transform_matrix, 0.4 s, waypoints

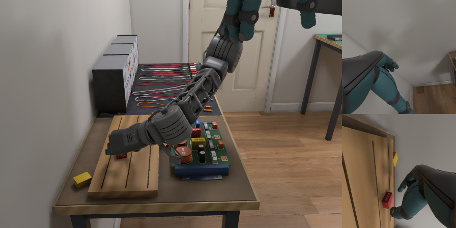R 545 -173 61, -6 -79 -61, 100 -8 0, 25, tips 15 19 124, 15 75 125, 6 43 74, -10 40 66. L 449 243 460, 0 0 -100, -100 0 0, 96, tips 15 12 123, 21 -106 124, 4 -106 125, -13 -107 122. Base. Camera 702 497 514, -38 -81 -45, -90 43 -1
right matrix: 0.052 0.997 -0.061 0.545 0.609 -0.080 -0.789 -0.173 -0.791 0.004 -0.611 0.061; gripper: 0.025; thumb: 0.015 0.019 0.124; index: 0.015 0.075 0.125; middle: 0.006 0.043 0.074; ring: -0.010 0.040 0.066
left matrix: 0.000 -1.000 0.000 0.449 -1.000 0.000 0.001 0.243 -0.001 0.000 -1.000 0.460; gripper: 0.096; thumb: 0.015 0.012 0.123; index: 0.021 -0.106 0.124; middle: 0.004 -0.106 0.125; ring: -0.013 -0.107 0.122
base: 0.000 0.000 0.000

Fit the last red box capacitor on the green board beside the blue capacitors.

right matrix: 0.066 0.995 -0.078 0.544 0.602 -0.102 -0.792 -0.177 -0.796 0.005 -0.606 0.038
left matrix: 0.000 -1.000 0.000 0.449 -1.000 0.000 0.000 0.242 0.000 0.000 -1.000 0.459
